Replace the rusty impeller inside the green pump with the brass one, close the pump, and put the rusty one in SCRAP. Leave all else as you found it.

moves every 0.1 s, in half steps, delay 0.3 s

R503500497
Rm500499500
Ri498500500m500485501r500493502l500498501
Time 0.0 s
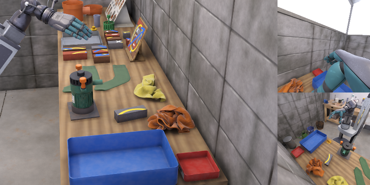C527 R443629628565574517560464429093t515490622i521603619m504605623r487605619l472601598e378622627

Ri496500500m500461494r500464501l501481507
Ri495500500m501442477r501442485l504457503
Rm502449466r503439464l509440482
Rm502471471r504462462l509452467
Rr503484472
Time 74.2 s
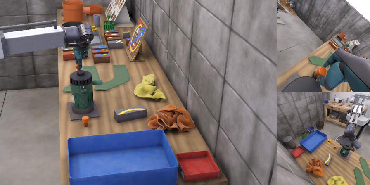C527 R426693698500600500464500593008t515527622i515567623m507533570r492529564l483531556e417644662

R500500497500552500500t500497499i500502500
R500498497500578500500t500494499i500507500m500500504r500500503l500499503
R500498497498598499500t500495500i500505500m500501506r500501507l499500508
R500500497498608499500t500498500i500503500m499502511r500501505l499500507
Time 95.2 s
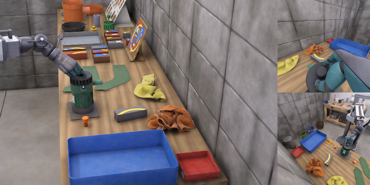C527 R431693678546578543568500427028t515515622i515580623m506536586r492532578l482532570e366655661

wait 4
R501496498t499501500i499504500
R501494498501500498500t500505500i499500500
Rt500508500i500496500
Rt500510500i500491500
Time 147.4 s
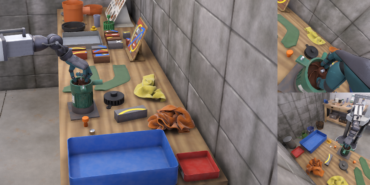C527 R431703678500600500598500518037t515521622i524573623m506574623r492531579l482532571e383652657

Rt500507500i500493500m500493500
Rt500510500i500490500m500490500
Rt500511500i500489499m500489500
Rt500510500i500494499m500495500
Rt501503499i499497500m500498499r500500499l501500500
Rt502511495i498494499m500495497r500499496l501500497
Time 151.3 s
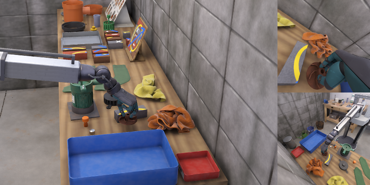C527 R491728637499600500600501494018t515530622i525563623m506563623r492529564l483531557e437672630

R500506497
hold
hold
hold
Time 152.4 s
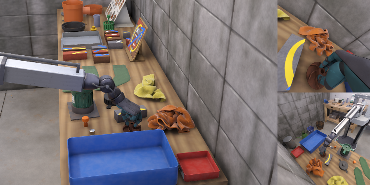C527 R494736634500600500600500491018t515530622i525563623m506563623r492529564l483531557e441681628

hold
R501500498
R501504498
R498506499
R498504499
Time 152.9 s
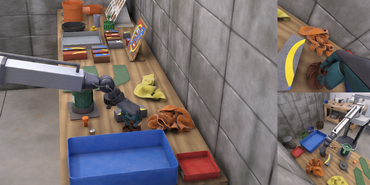C527 R494736634500600500600500491018t515530622i524563623m505563623r492529564l483531557e441681628

R500504497
R500506497
R501498498
hold
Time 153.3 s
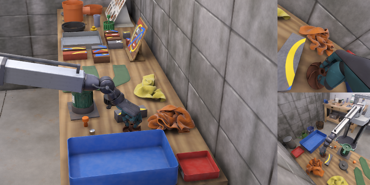C527 R494737634500600500600500491018t515530622i524563623m505563623r492529564l483531557e441683628

hold
R498498499
hold
hold
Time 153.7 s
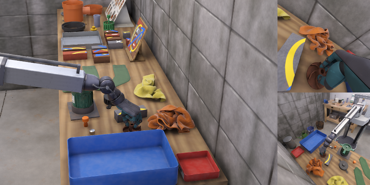C527 R494737634500600500600500491018t515530622i524563623m505563623r492529564l483531557e442683628

Rt502519493i498489497m500490496
R500500497t501509497i499495499m500496498r500500499
Rt500499500i500501500m500501500r500500501l500500501
Rr499500500l499500500
Ri500501500m500501500r500500499l500500499
Rt500499500m500501500r500500499l501500500
Rt500499500i500502500m500502500l501500500
Rt500495500i500507500m500506500r500500502l500500502
Rt500493500i500508500m500508500r500501507l500500506
Rt501495500r500501506l500501510
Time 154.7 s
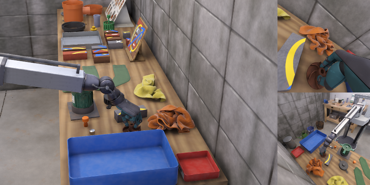C527 R494737634500600500600500491023t514528622i524565623m505565623r492529564l483531556e441683628

Rm501503500l500501506
Rr499501503
R501496498r499501503l500500505
R498478499500504500500l500501506
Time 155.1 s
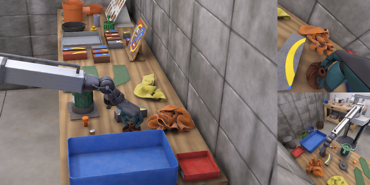C527 R494737634500600500600500491036t514522622i524573623m505573623r492529570l483531562e441683628

R492458494500508500500r500501503l500500504
R470456480500518500500r500501503l500501502
R446468468499526502500l500501502
R425484459499530502500
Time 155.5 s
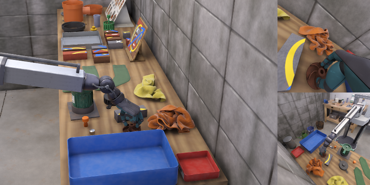C527 R494736634500600500600500490037t515521622i524574623m506574623r491531575l482531567e441681628

R415496453500532500500
R411502450500534500500
R410504449499534502500
R411504447499534502500
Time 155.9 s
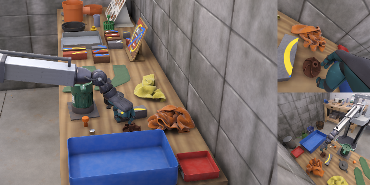C527 R483729629500600500597500474037t515521622i524574623m506574623r491532578l482532570e431675627

R411504447499534502500
R411504450499534502500
R411504450499534502500
R417504453499532502500
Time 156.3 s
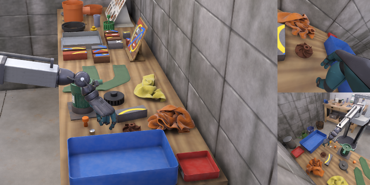C527 R464729618501600500587500451037t515521622i524574623m506574623r491532578l482532570e414675624

R426504457499528502500
R443504466499522502500
R461502475500514503500
R480502486500508503500
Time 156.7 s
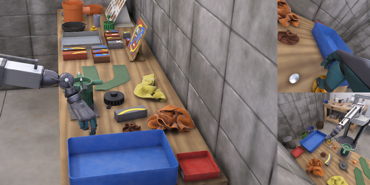C527 R445730608501600500573500431037t515521622i524574623m506574623r491532578l482532570e398675620

R494500495
hold
hold
hold
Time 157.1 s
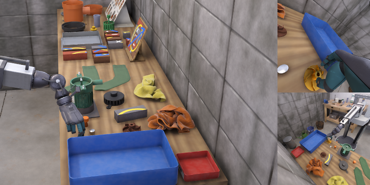C527 R436730602500600500564500423037t515521622i524574623m506574623r491532578l482532570e391675617

hold
R501502498
hold
R501502498
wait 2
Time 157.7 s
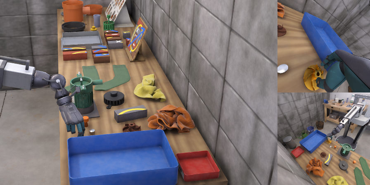C527 R436730602500600500564500423037t515521622i524574623m506574623r491532578l482532570e392675618

R500512497
R498524496
R498528496
R500526497
R501522498
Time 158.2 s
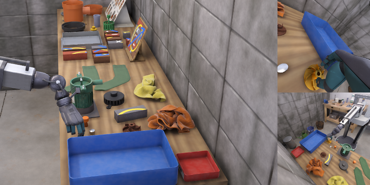C527 R436732602500600500564500423037t515521622i524574623m506574623r491532578l482532570e391676618

R501520498
R501514498
hold
hold
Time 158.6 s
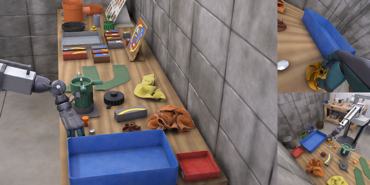C527 R436737602500600500564500423037t515521622i524574623m506574623r491532578l482532570e391680617

R500504497t500503500i500495500m500496500
Rt500506500i500492500m500492500
Rt500509501i500489500m500490500
Rt499511500i500489499m500489500
Rt499512500i500497500m500494500
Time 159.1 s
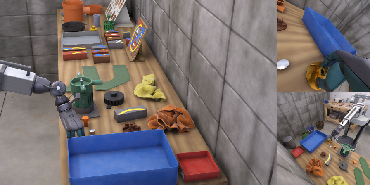C527 R436738602500600500564500423036t515521622i524573623m506573623r491532578l482532570e391681617

Rt500505499i499497499m500499499
Rt501509497i499494499m500496498r500499498l501500499
Rt501516494i498489498m499491496r500499496l502499496
Rt502521492i498486497m499489495
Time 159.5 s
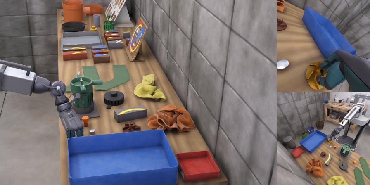C527 R435738602500600501564501423022t515527623i524565623m506563624r491532578l482532570e391681617

Rr500499496l502499496
Rt502521492i498487496m500490496r500499496l501499496
Ri498488497m500491497r500499496l501499496
Rr500499496l501500496
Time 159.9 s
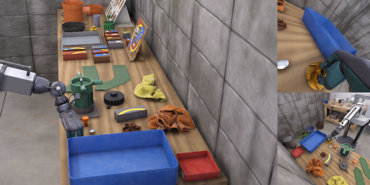C527 R435738602500600500564500423018t515529622i524563623m506560622r492531575l483531566e391681617

Rr500499496l501500496
R501500498
R502478501500496500500t503521492r500499496l500500498
R501452508500492500500
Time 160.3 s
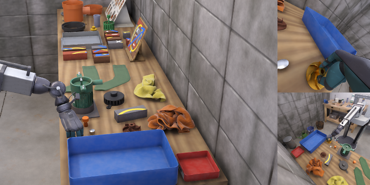C527 R435738602500600500564500423017t515529622i525562623m506560623r492529570l483530561e391681617

R500430528500482500500r500500496l500501498
R498416550500474500500
R498414566500470500500
R497418573500468500500r500500497
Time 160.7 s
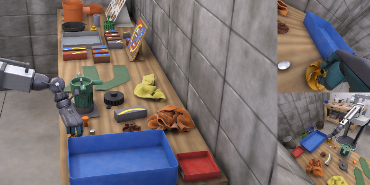C527 R435732603500600500567500426017t514529622i525562623m506560623r492528567l483530558e390678617

R497422576502468501500
R497422576503468500500
R499422577503468500500
R498424578501468498500
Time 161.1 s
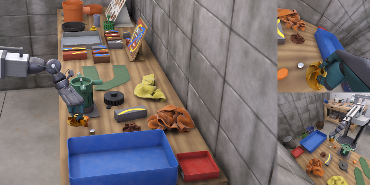C527 R435714618500600499582500443017t514529622i525562623m506560623r492529565l483531556e386663624

R498426578500466500500
R498428581502466501500
R497438588503466500500
R496452596503466500500t504522492i497488497
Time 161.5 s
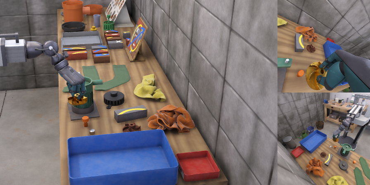C527 R434698635500600499593499464017t514529622i525562623m506560623r492529564l483531556e383650633

R497470601502466501500
R497486604502466501500
R497496601503468500500
R497504591503470500500
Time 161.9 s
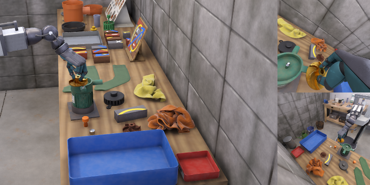C527 R433686655500600499599500488018t515529622i524562623m506560623r492529564l483531556e382639643

R499518561503476500500
R501530530502482501500
R501522508502490501500
hold
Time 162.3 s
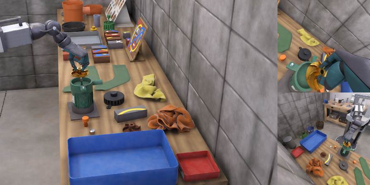C527 R432686676500600499599500512018t515528622i524562623m506560623r492529564l483531556e382638656

R501498498501500498500
hold
hold
hold
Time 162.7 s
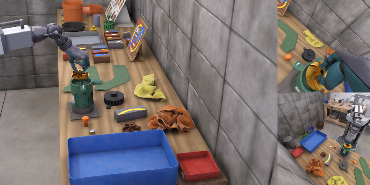C527 R431690678500600500598500518018t515528622i524562623m506560623r492529564l483531556e383642658

R503502497502500501500
R504506495502500504500
R505508497502500504500
R504508498
R501508498
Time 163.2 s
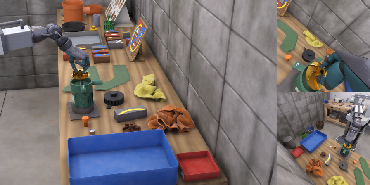C527 R432691678500600500598500518018t515528622i524562623m506560623r492529564l483531556e383642657

R500508497
R500508497
R501508498
R501508498
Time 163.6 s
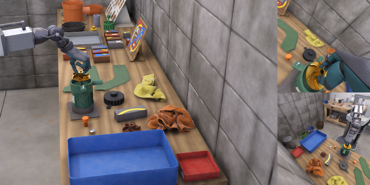C527 R432693678498600501598502518018t515528622i524562623m506560623r492529564l483531556e384644657

R501506498
R501506496
R501508496
R501510498
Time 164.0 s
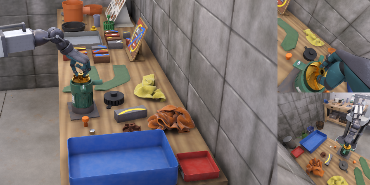C527 R432695678498600501598502518018t515528622i524562623m506560623r492529564l483531556e384646657

R501508498
R501508498
R500508497
R501508498
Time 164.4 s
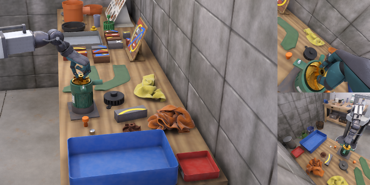C527 R432698678498600501598502518018t515528622i524562623m506560623r492529564l483531556e384647657

R501508498
R501508498
R500508497
R500506497
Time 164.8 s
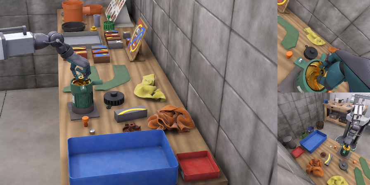C527 R432700678498600501598502518018t515528622i524562623m506560623r492529564l483531556e384649657

R501506498
R501506498
R501504498
R500506497
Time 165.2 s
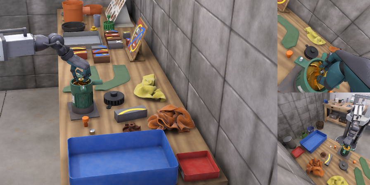C527 R432702678498600501598502518018t515528622i524562623m506560623r492529564l483531556e384651657

R501498498
hold
hold
Rt502522492i498487497m500493497
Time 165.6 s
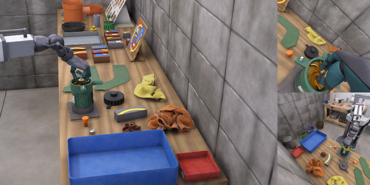C527 R432703678499600501598501518018t515528622i524562623m506560623r492529564l483531556e384652657

hold
hold
Rt502520493i498488497
R501500496t501510497i499494499m500496499r500500499
Rt501500500i500501500m499500500r500500501
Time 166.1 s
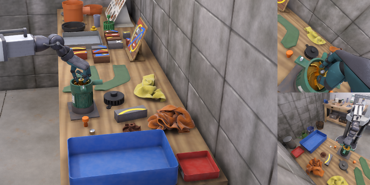C527 R432703678498600501598501518018t515528622i524562623m506560623r492529564l483531556e384652657

R501500498m500501500r499500500
Rt501500500i500501500r500500499
Rt501500500i500501500m500501500r500500499
Rt500499500i500502500m500502500
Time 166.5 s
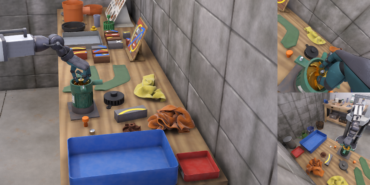C527 R432703678498600501598501518020t514527622i524563623m506561623r492529565l483531556e384652657

Rt500495500i499506500m500507500r500500501l500500501
Rt500491500i499509500m500511500r499501506l500500506
Rt501490500m500510500l499500509
Rt501490500l500499508
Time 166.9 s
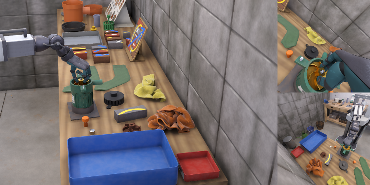C527 R432703678498600501598502518023t515526622i524565623m506563623r492529565l483531556e384652657

Rt500497500i500504500r500501503l500501507
Rt500503500r500501503l500502504
R503498497t500505500i500504500r500501503l500502504
R503484497r500501503
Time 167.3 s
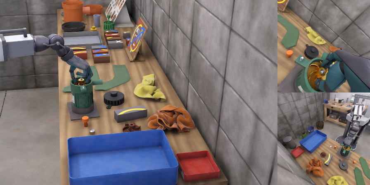C527 R432703678498600501598502518041t515516622i523572623m506574623r492530572l482531564e384652657

R501470498i500501500r500501503
R501466498i500499500l500500502
R501468498t500501500i500498500
R501480498
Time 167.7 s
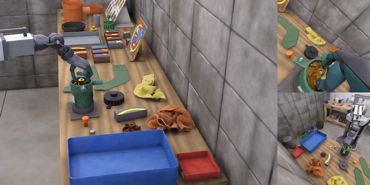C527 R432701678498600501598502518039t515520622i523576623m506574623r492531576l482532568e384651657

Rl501500501
hold
hold
Rt500499500i500502500m500499500
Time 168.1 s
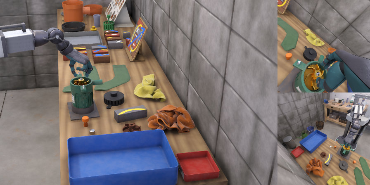C527 R432696678498600501598502518037t515521622i523574623m506574623r492532578l482532570e384646657

Rt500493501i499509500m499492497
Rt499482502i496520499m499479489
Rt500474500i494525496m500468473
Rt500476499i494520496m501475472
hold
Ri498504498m501494489
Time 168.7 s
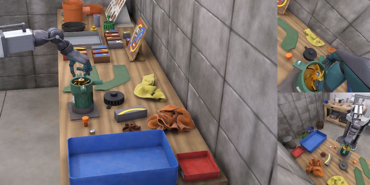C527 R432696678498600501598502518049t515510624i521588623m505559616r492532578l482532570e384646657

Rm500496493
hold
R504498485t500503500i499497501
R512494463t500507500i499494502
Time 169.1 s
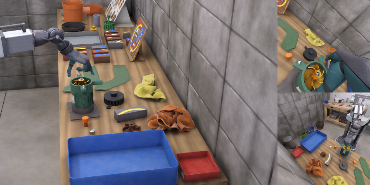C527 R432696678498600501598502518065t515490622i516603619m506538590r492532578l482532570e384646657

R520492438501502498500t500510500i500491503
R528488416501504498500t500511500i500490503
R532486405500506500500t500511500i500490502
R533488397498506499500t500511500i500489502
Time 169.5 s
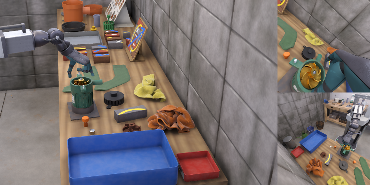C527 R434695673498600501598501518058t515495622i515599620m506536587r492532578l482532570e385645654

R532508402t500510500i500489501
R527540414498504499500t500507500i500489501
R523570428498506499500t500506500i500495500
R520588441500506500500t500505500i500497500
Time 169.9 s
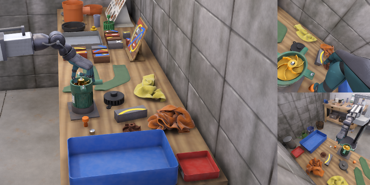C527 R440693653499600501599500514038t515508622i515586623m506536587r492532578l482532570e389643639

R518596450500506500500t500505500i500501500
R517596452498506499500t500500499
R513594453498504499500t500501500i499500500
R513588456498504499500t500501500i500501500
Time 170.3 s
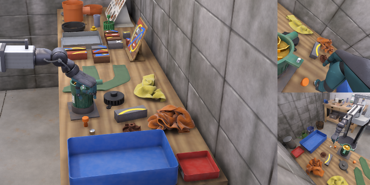C527 R445708639499600501599501510026t515516622i516578623m506536587r492532578l482532570e393654627

R512574463500504500500t500502500i500501500
R509556471
R505534481500502500500
R502512491
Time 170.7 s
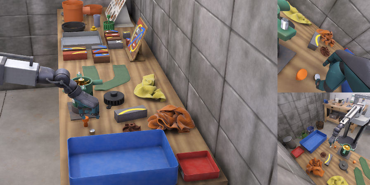C527 R448728630500600500600500507025t515518622i515579623m506536587r492532578l482532570e396671620

Rt500502500i500502500
R501500498t500509498i500495500m500499497r500499497l501500498
Rt499500500i500502500m500500501r500499500l500500501
Rt500498500i500500499m500500501
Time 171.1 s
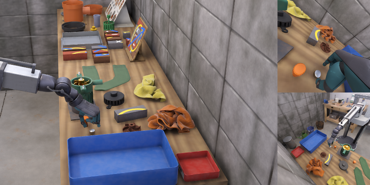C527 R449734626500600501600500506024t515519622i515580623m506536587r492532578l482532570e397678617

Ri500501500
R500504500i499498500
R503514500t500502500i499496500
R503524500t501510498i501488499m500499497r500500497l501500498
